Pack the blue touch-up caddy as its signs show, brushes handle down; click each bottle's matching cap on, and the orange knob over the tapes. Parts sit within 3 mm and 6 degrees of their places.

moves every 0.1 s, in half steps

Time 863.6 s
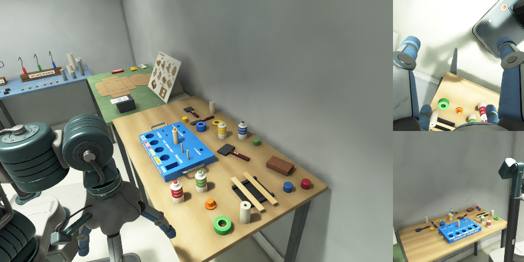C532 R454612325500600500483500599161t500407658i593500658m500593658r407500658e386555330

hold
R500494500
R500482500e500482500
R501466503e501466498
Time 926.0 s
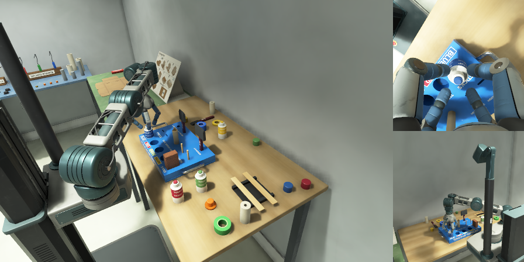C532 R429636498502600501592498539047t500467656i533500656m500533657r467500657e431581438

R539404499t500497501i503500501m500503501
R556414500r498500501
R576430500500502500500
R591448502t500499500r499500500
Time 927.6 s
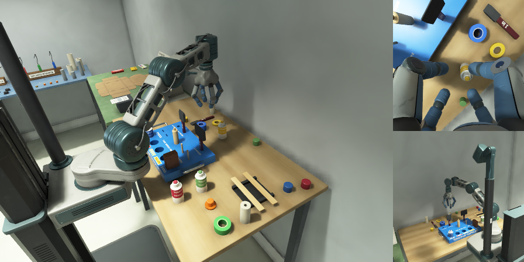C532 R504615499500600500594500534054t500464657i536500657m500536658r464500658e472560443

R578564501501502498500
R558578501
R532576501
R513562499
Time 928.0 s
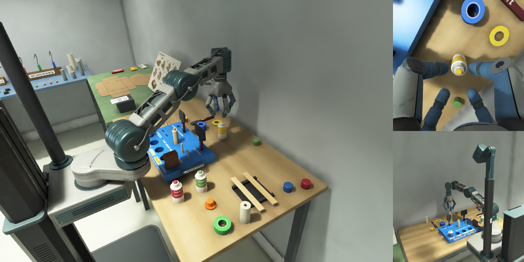C532 R520631499499600500594501534054t500464657i536500657m500536658r464500658e481574446

R503534497
R501512498
hold
R499500502
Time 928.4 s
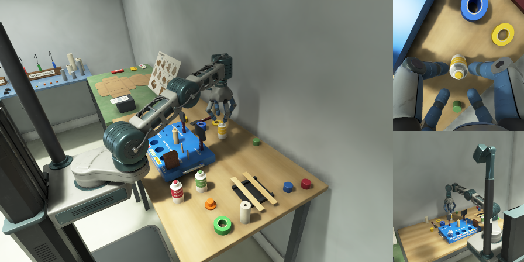C532 R520636499500600500594500533054t500464657i536500657m500536658r464500658e482579445

R499504502
R501522503
R502542501499502502500
R502552501
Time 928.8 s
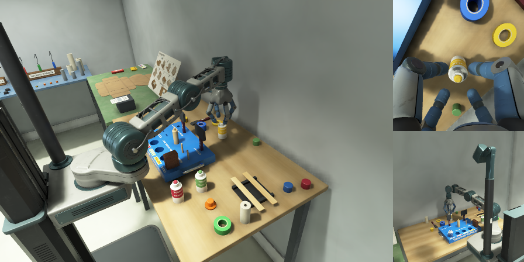C532 R520640500500600500594500533054t500464657i536500657m500536658r464500658e483584446

R500550500
R498540499
R498530499
R501516498
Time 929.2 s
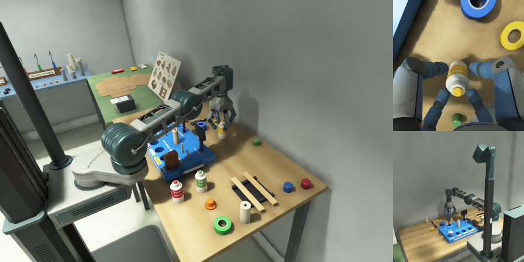C532 R520649499499600500595501533054t500464657i536500657m500536658r464500658e483592445

R500506500
hold
Rt500505500i495500500m500494500r506500500
Rt500511500i489500500m500488500r511500500
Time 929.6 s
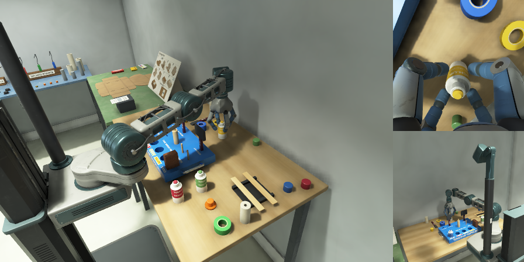C532 R520650499499600500595501533048t500467657i534500657m500533658r467500658e483593445

Rt500508500i492500500m500492500r508500500
Rt500502499i494500498m500494498r506500498
Rt500505497i490500495m500488494r512500494
Rt500511494i482500491m500480490r520500490
R500496500i482500491m500480490r520500490
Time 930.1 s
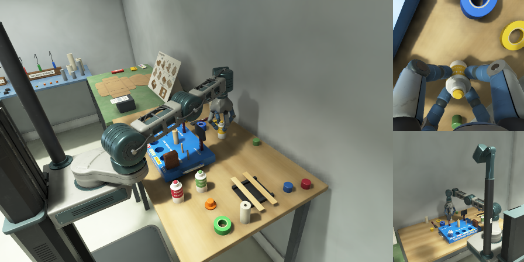C532 R520650499499600500595501533036t500472656i527500656m500527657r472500657e483593445

R500486500
R500472500i483500492
R500460500
R500454500
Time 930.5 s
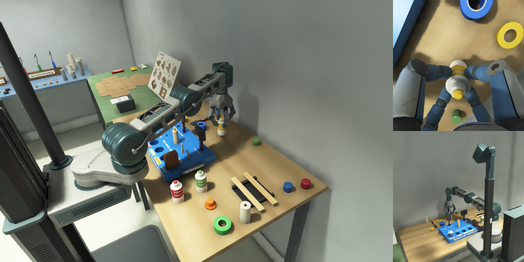C532 R520643500499600500595501533036t500472655i527500656m500527656r473500656e483588445

R500468500
hold
hold
hold
R482484497501518503500e497478497
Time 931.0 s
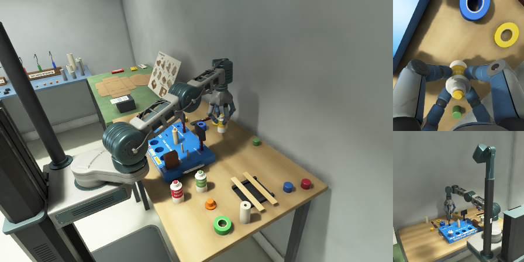C532 R520641500499600500595501533036t500472655i527500656m500527657r473500656e483584446

R461466494503536508500e482450481
R443452491502552510500e466426472
R432446486502562512500e458416467
R427446482499566513500
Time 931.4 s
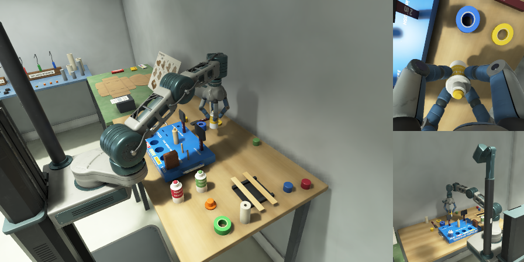C532 R509632498494600503600506498036t500472655i527500656m500527656r473500656e476571441

R425446477497566512500
R422448469496568509500
R423452462496568509500
R421456455494566508500
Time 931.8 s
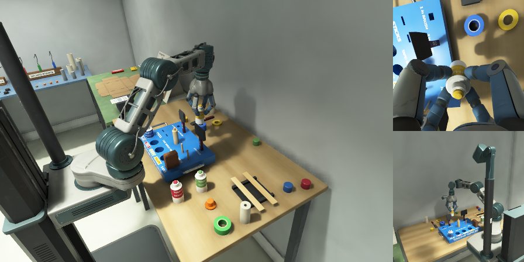C532 R495623493489599505589512456036t500472655i527500656m500527656r473500656e464554430

R423458452493566506500
R421462445490566502500
R422464438490566502500e432460430
R423470432491566501500
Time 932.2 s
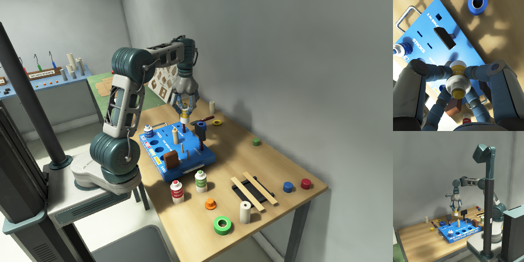C532 R478614482489599505557511419036t500472655i527500656m500527656r473500656e449543416

R425480426490566498500
R425496420488566497500
R431514418489562495500
R439540424490554493500
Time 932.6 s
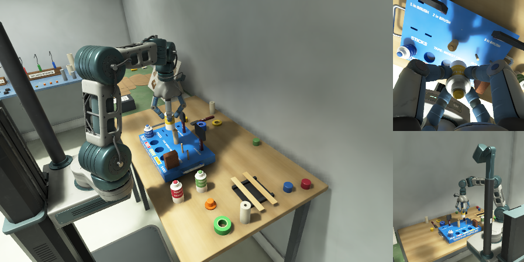C532 R461612464494600503506503400036t500472655i527500656m500527656r473500656e433537399

R451564431492546492500
R467584451493532495500
R479592467497520497500
R489582485498510499500
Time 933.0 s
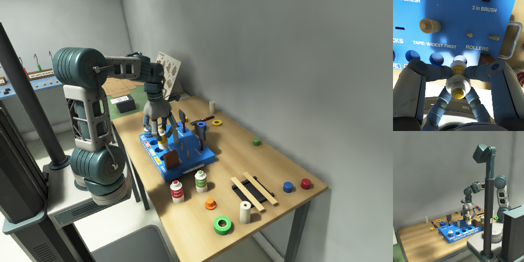C532 R453629452498600500481499402036t500472655i527500656m500527657r473500656e426536392

R496560494
R498532499
R500510500i484499492r519499491
Ri484499492r519499491
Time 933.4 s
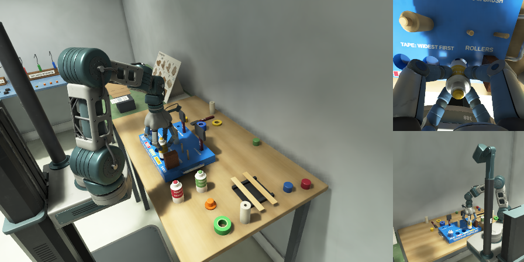C532 R453637452498600499479499402036t500472655i527500656m500527657r473500656e427537395

Ri483499492r519499491
R500500500i483499492r519499491
R501502498i483499493r519499491
R501506498i483499493r519499491
R501510498i483499493r519499491
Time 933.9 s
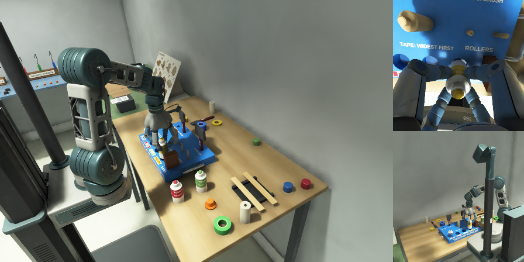C532 R453638451498600499479499402036t500472655i527500656m500527657r473500656e427537395

R500514500i483499492r519499491
R500524500i483499492r519499491e499508513
R500532500501500498500i483499492r519499491
R500534500i483499492r519499491
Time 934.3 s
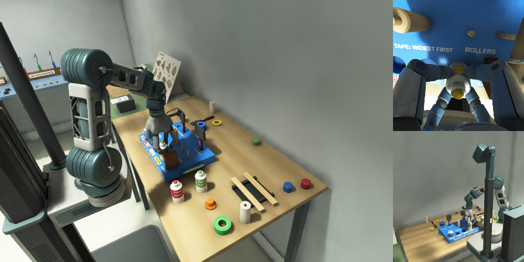C532 R453643451499600499479499402036t500472655i527500656m500527657r473500656e428538398

R502530501i483498492r519498491
R502518501i483498492r519498491
Ri483498492r519498491
Rt500509497i484498493m499480490r519498491
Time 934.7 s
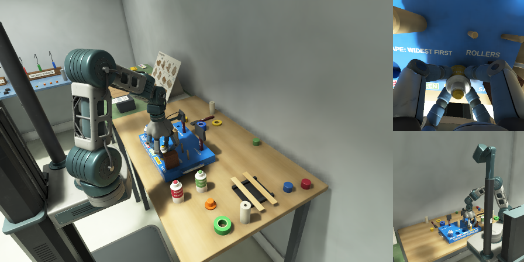C532 R453647451499600500479499402036t500472655i527500656m500527656r473500656e429539400

R500500500i484498493m499480490r519498491
Rt500507498i488499495m500485493r514499494
Rt500503499i496500498m500495498r505500498
Rt500499500i501500500m500501500r499500500
R500502500t500497500i503500500m500503500r497500500
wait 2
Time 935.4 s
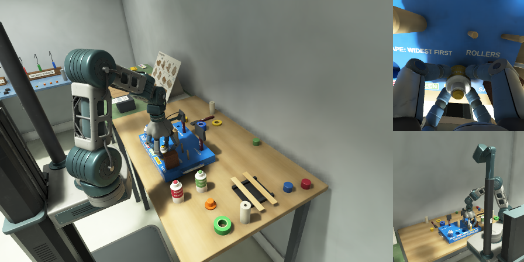C532 R453647451499600500479499402041t500470656i530500656m500530657r470500657e429539400

R500494500t500499500i502500500m500502500r498500500
R501468498t500498500i503500500m500504500r496500500
R505442493500498500500t500497501i504500501m500505501r496500501
R519424480500490500500t500496501i504500501r496500500
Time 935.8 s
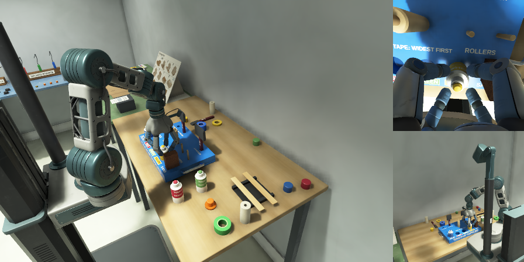C532 R454641451499600500480500402047t500467656i533500656m500533657r467500657e427537396

R537422464500480500500t500497501r497500500
R554442445500472500500t500498501i502500501m500502500r498500500
R567470431498464499500i502500501
R574494425498462499500t500499500
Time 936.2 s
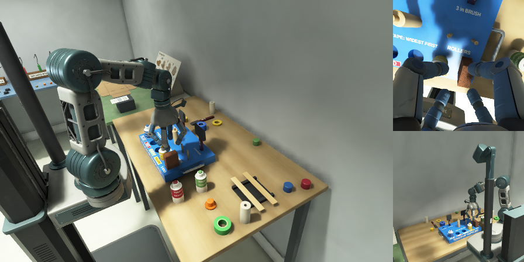C532 R462629442499600500496500400052t500464657i535500657m500536657r464500657e424536387

R575508426500462500500
R574516425500462500500
R573520427499462497500
R570522428499462497500
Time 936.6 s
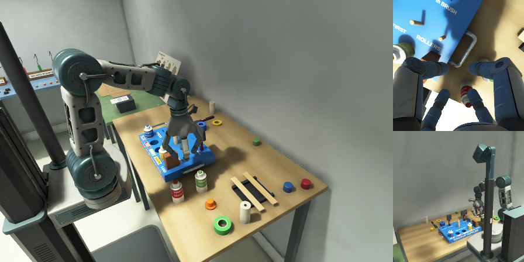C532 R480632424499600500527500404054t500464657i536500657m500536657r464500657e427536386

R566520433501464498500
R553516447501472498500
R538510462499480497500
R519506480499488497500
